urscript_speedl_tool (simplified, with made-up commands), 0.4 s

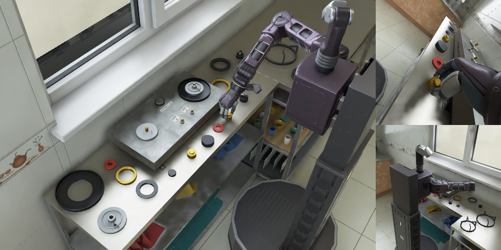R 176 1219 1168, 0 100 0, -74 0 -67, 23, tips 13 22 104, 20 58 105, 5 56 105, -8 34 52, -18 33 47. Base. Camera 1232, 0 74 67, 100 0 0

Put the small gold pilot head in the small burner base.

speedl(in_tool([-0.023, 0.006, -0.188, 0.00, 0.00, 0.10]), a=5)
rq_move(231)
set_thumb([0.000, 0.000, 0.000])
set_index([0.000, 0.000, 0.000])
set_middle([0.000, 0.000, 0.000])
set_ring([0.000, 0.000, -0.005])
set_little([0.000, 0.000, -0.003])
set_base([0.000, 0.000, 0.000])
